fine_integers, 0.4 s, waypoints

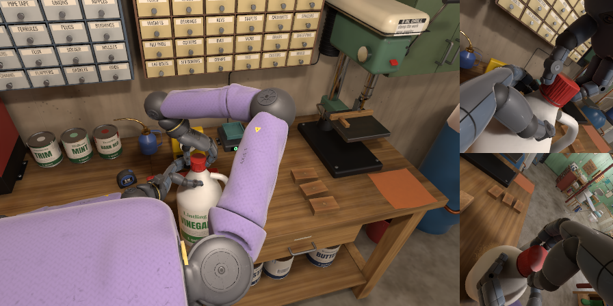R 431 -298 338, 0 5 -100, -29 -96 -5, 36, tips 6 13 104, 26 65 107, 7 65 107. L 430 -288 284, -1 -97 -26, -100 1 0, 61, tips 16 -3 106, 26 -80 107, 7 -80 107. Camera -219 -194 918, 73 -22 -64, -26 -97 4
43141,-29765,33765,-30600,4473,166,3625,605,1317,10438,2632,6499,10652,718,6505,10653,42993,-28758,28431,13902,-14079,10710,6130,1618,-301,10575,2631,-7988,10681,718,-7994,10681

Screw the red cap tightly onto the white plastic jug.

43140,-29757,33815,-29827,8085,43,2125,2398,4759,9518,2632,4323,9854,718,5334,10356,43072,-28751,28196,14061,-14022,10751,4605,1515,-3016,10294,2632,-6046,10469,818,-6962,10643
